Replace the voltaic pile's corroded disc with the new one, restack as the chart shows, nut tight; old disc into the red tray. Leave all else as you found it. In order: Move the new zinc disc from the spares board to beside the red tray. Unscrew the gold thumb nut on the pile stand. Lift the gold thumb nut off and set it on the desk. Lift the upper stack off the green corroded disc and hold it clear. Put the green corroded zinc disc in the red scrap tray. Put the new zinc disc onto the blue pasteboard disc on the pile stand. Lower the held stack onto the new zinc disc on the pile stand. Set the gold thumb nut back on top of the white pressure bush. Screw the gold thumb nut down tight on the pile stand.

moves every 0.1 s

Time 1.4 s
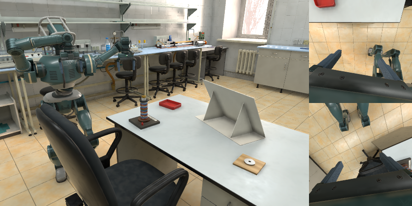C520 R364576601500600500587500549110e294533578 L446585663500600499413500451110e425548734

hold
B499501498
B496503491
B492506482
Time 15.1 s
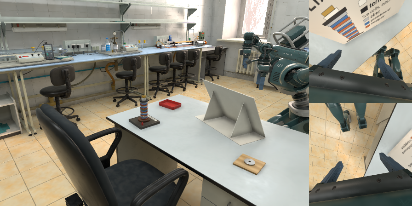C520 R668576654500600500473500404110e701533720 L654586553499600501527500596110e719548518

B501523559
B501520549
B500515539
B500510526
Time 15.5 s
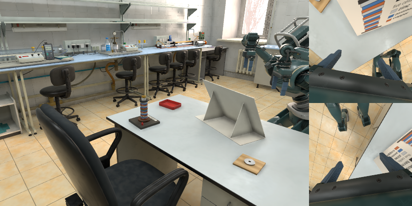C520 R664576631500600500488500401110e687533702 L667586529499600501512499599110e736548505

B500504511
hold
hold
hold
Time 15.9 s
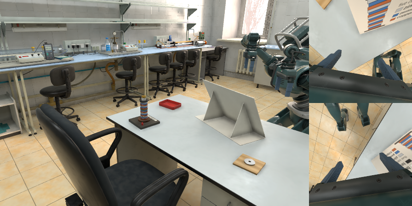C520 R664576629500600500490500400110e685533700 L669585527499600500510500600110e739548504

hold
hold
hold
L499504492500499502462e506499501
L498510483500497504500e513498502
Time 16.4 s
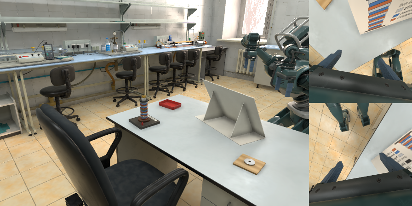C520 R664576629500600500490500400110e685533700 L669586525498600500509500600105e740548504

L497516471501494506500e518506499
L495522460501493508500e520512497
L494525454500492509500
L494526453499491509500
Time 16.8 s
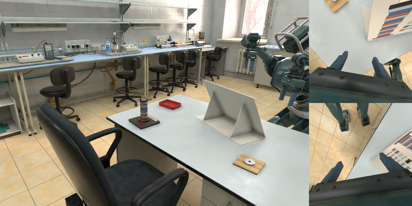C520 R664576629500600500490499400110e685533700 L667595509487599501499499600072e748552503

L492527453499491510500
L489527453498491511500
L483527456498491511500
L477528459498490511500
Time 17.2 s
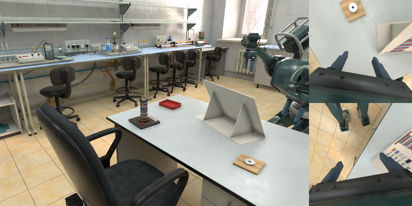C520 R664576629500600499490499400110e685533700 L662607489472596496485499599072e751556502

L470529463497490510500
L464528467497490510500
L459527472497491511500
L456526477496491511500
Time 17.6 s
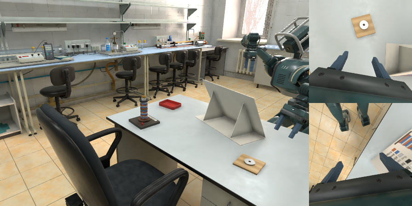C520 R664576629500600500490499400110e685533700 L647620474459590488471499596072e742564498

L454525480496491510500
L453525481496491509500
L455524483496491509500
L460520485496492508500
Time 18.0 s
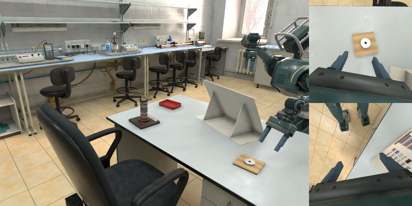C520 R664576629500600500490500400110e685533700 L627631465449583477459500591072e727577497

L471514490497495506500
L483508494498497504500
L493503497
hold
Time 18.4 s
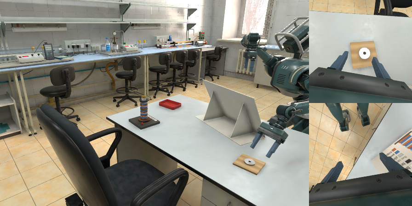C520 R664576629500600500490500400110e685533700 L619636462446579472454500589072e720584497

L499500500
hold
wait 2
L496506505500499500491
L491513510
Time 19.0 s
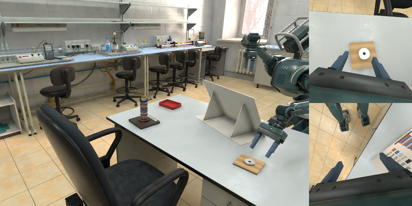C520 R664576629500600500490500400110e685533700 L618636462446579471453500588066e720585498

L486520507
L483524501
L484522498
L489516496
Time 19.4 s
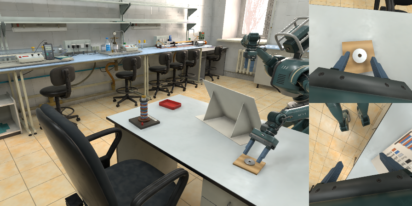C520 R664576629500600500490500400110e685533700 L611646464447580471453500588063e712592500

L494508497
L497503499500500501460
L498501499500500501460
L500501499500500500460
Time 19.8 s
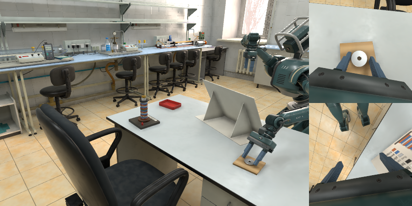C520 R664576629500600500490500400110e685533700 L609649463446579471453500588050e710594501

L500500500500500500460
L500500500500500500490
L500500500500500500490
L500500500500500500490
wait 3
L500492500
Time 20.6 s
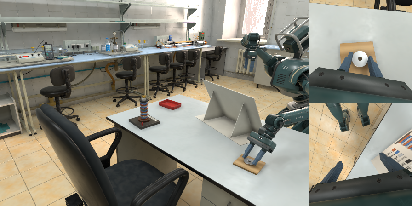C520 R664576629500600500490500400110e685533700 L609649463446579472453500588044e710594501

L500482500
L502468500499501500500
L504458502499504500500
L508451504500508500500
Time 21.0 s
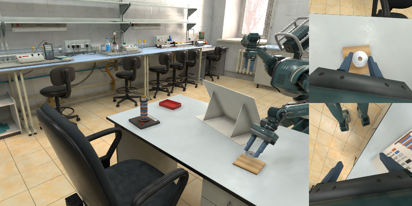C520 R664576629500600500490500400110e685533700 L610636463445579472455500589044e713590500

L512450506501512500500
L516451508501515500500
L519453509500517500500
L524457511500517500500
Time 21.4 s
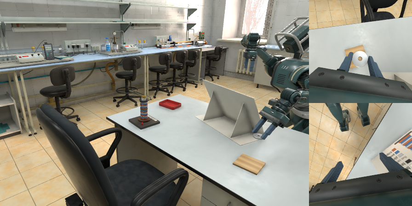C520 R664576629500600500490500400110e685533700 L617614467440579485476500597044e721582497

L529461513500518500500
L534467514500519499500e529481498
L537472515501518499500
L537477515501517500500
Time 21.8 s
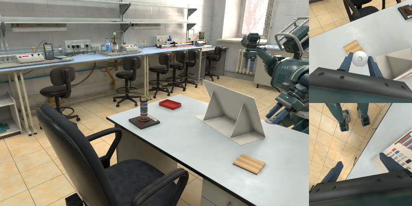C520 R664576629500600500490500400110e685534700 L631599473439579501503501600044e734573497

L534481514501516500500
L525488510501511500500
L515495505500506499500
L506498502500503499500
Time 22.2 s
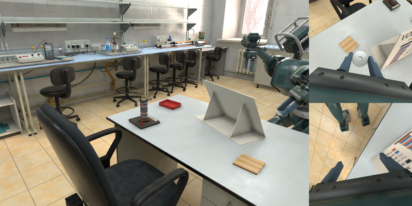C520 R664576629500600500490500400110e685533700 L642593477440579511519500598044e743569498

hold
hold
hold
R500498500 L500498500
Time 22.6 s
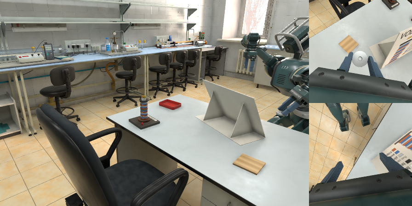C520 R664576629500600500490500400110e685533700 L643592477440579512520500598044e743569498

R500493500e500493500 L500493500e501493500
R500485500e500484500 L500486500e501484500
R500479500e500479500 L500479500e501479500
R500475500e501478499 L500474500e499479500
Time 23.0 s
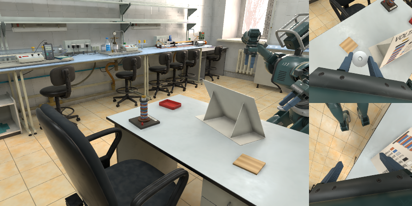C520 R664568629500600500490500400110e685528700 L643585477440579512520500598044e743563498

R500475500e501479499 L500475500e499481500
R500479500e500480500 L500479500e500481500
R500480500e500480500 L500479500e501480500
R500481500e500480500 L500480500e501480500
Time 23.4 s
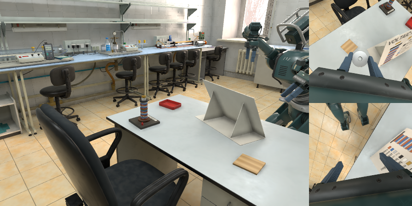C520 R664558629500600500490500400110e686518700 L643575477440579512520500598044e742554498

R500481500e500480500 L500480500e501480500
R500481500e500480501 L500480500e501480500
R500480500e500480501 L500481500e501479500
R500484500e499481501 L500484501e502479500
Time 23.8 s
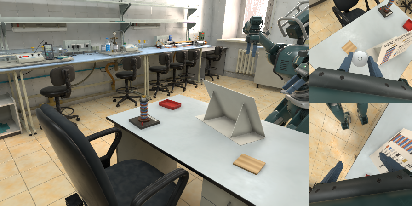C520 R664550629500600500490499400110e686509700 L643566477440579512520500598044e743545498

R500490500e499486502 L500490500e503484500
hold
R500500500 L500499500
hold
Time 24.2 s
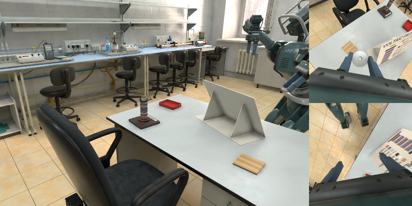C520 R664548629500600500490500400110e685506700 L643565477440579512520500598044e743541498

hold
hold
B501499497
B505495488
B511490476
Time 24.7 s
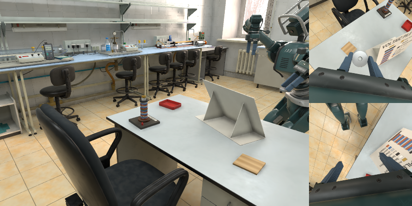C520 R663548631500600500489500401110e686506702 L640565479440579513522500598044e740541499

B517485462
B522480450
B525476441
B528473434
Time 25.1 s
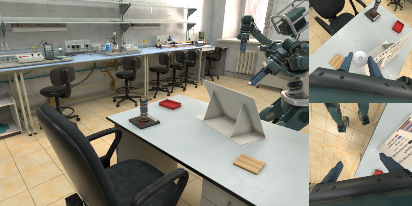C520 R656548653500600500474500403110e689506720 L611565507443579522536500593044e713541511

B530471429
B531470428
B530471428
B529472431
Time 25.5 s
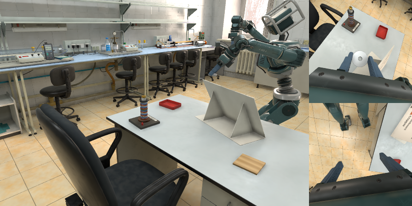C520 R652548689500600500454499411110e699506747 L576565556450580534556500583044e677541538

B526474437
B523478446
L501499499501500501500 B519483456
B514488468
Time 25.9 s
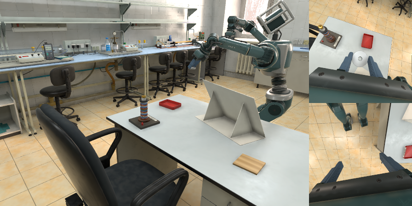C520 R655548717500600499439499421110e710506766 L557565599456579542569500572044e653541563

B508493481
B503497493
B505500498
B513500497
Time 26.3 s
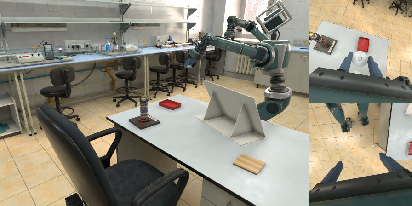C520 R656548722499600500436499423110e713506769 L554565608457579544571500570044e648541569

B522499495
R499501503 B530498493
B537497490
B543497489
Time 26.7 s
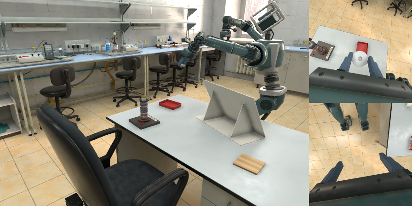C520 R647548732499600500435500424110e706506778 L543565620458579545573500568044e637541579

B549496487
B555496486
B559496485
B563496484
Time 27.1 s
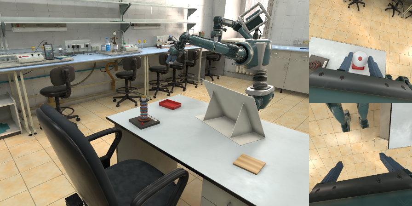C520 R633548753500600500432500427110e693506796 L524565645460579547576500565044e616541600

B566495483
B568495483
B568495483
B568495483
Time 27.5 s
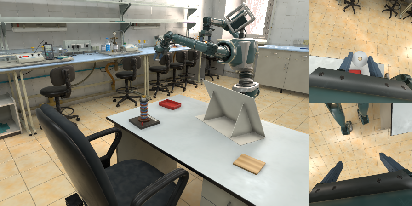C520 R615548779500600500428500431110e678506818 L500565677463579549579500561044e590541627

B568495483
B566495483
L500500500 B563496484
B559496485
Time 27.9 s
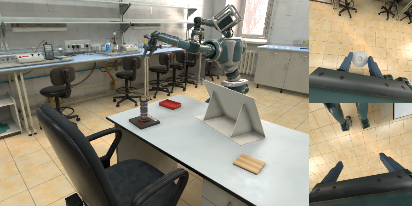C520 R599548805500600500424500435110e664506841 L480565710465579551582500557044e566541655

B554496486
B548497487
B543497489
B537498491
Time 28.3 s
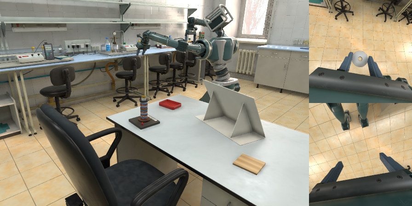C520 R589548825500600500422500438110e655506859 L465565735467579552585500553044e550541677

B529498493
B521499494
B514499496
hold
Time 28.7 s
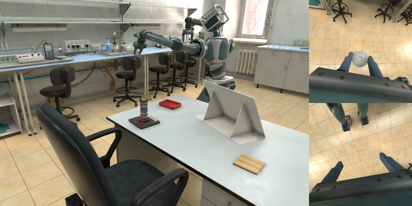C520 R584548835500600500421500439110e651506868 L459565747468579553586500552044e542541687

B504500503
B508500510
B514500518
B521500525
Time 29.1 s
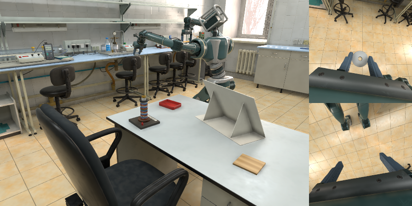C520 R580548836499600500422500437110e646506870 L458565744466579552584500554044e543541687

B527500531
B533501538
B538501545
B543501551
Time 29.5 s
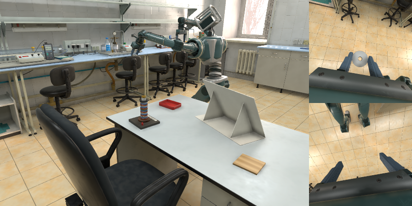C520 R564548839499600500430500428110e625506881 L453565733461579547577500564044e544541686

B547501556
B551502562
B555503566
B558503570
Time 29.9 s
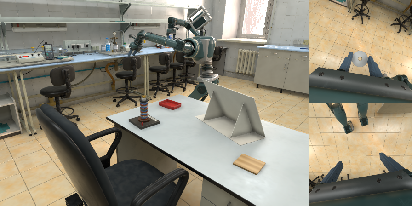C520 R538548839500600500445500417110e590506892 L448565715452579539564500577044e547541686

B561503574
B564503577
B566504579
B567504580
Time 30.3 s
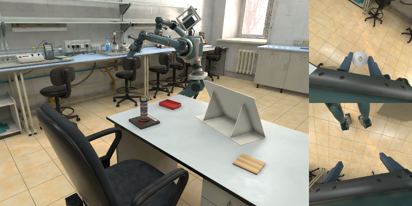C520 R509548834500600500463500407110e543506896 L447565694445579529547500588044e550541685

B568504581
B568504582
B567504581
B566504579
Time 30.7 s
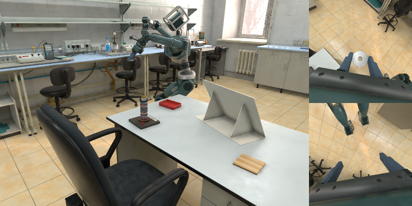C520 R473548817500600500491500400110e494506888 L453565665440579512520500598044e553541686

B565504578
B564504576
B561503573
B557502569
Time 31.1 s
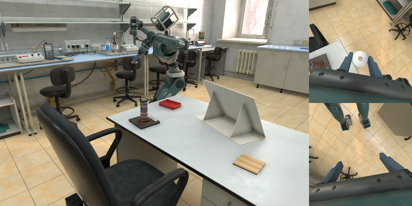C520 R447548796500600500514500401110e451506870 L463565643438579498496500600044e556541687

B553502564
B549502560
B545502555
B541501548
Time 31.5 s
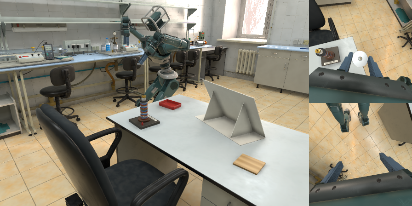C520 R431548775500600500533500406110e421506848 L475565628440579486478500597044e558541689

B536501542
B530500536
B524500529
B518500522
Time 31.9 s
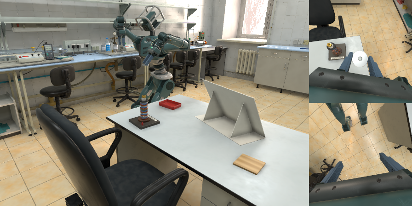C520 R423548761500600500543500410110e404506833 L484565620442579480467500594044e559541690

B512500515
B506500508
hold
hold
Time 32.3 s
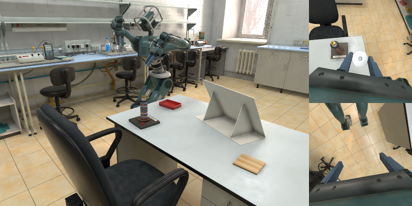C520 R421548757500600500546500411110e401506829 L486565618443579478464500593044e560541690

hold
hold
hold
B502500502
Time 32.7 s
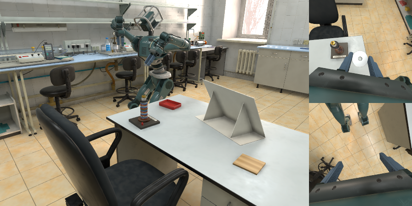C520 R421548757500600500546500411110e401506829 L486565619443579478464500593044e560541690

B506499508
B513498517
B520497525
B526496533
